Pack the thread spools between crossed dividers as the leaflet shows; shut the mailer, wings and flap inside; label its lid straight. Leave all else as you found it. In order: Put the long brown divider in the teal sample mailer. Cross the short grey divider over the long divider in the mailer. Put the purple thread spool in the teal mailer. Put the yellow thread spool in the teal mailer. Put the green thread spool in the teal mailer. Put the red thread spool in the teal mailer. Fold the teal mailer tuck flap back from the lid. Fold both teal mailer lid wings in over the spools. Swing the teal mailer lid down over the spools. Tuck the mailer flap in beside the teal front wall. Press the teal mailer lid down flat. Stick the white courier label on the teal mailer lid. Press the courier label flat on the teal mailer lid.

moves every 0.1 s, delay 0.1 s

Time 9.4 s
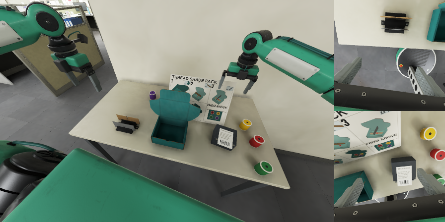C547 R575586370500600500596500472110e625546292 L413567336500600499596500472110e351528269 E517546

hold
hold
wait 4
L500500499
L498503500500502499500
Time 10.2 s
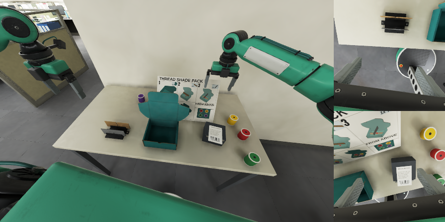C546 R569587373500600500597500476110e622546297 L408567332500600499597500476110e349528262 E514546

L497506501500503498500e498507501
L495510502500504498500e498507500
L494513503500505498500
L494516505501507497500
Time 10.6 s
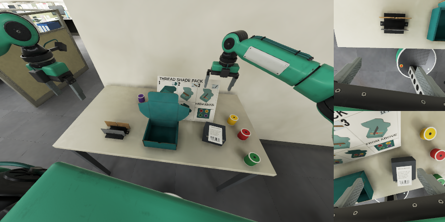C546 R569587373500600500597500476110e622546297 L406571334503600499596497471110e348532262 E514546

L494519506501509497500e496518502
L494522507501510497500e496521504
L496526508501511496500e497524507
L498528509501513496500e497525508
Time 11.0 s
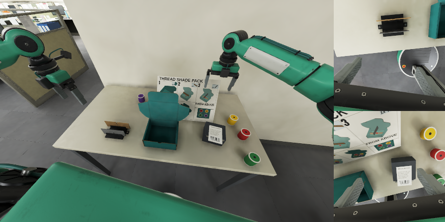C546 R569587373500600500597500476110e622546297 L403580337508600500591493458110e346539262 E514546

L500530510501515497500e499527513
L504532511501517498500e499528515
L507533512502518498500e500526516
L509533512503519498500e501522517
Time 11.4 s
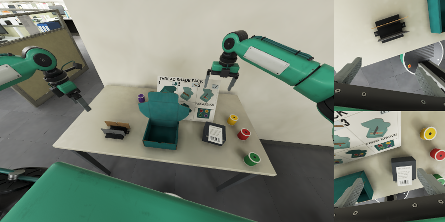C546 R569587373500600500597500476110e622546297 L404594343513599498578489438110e346550267 E514546

L511532512503520499500e504520520
L513530512503521500500
L514530512502522500500
Re497501501 L514527512503522501500e508513524
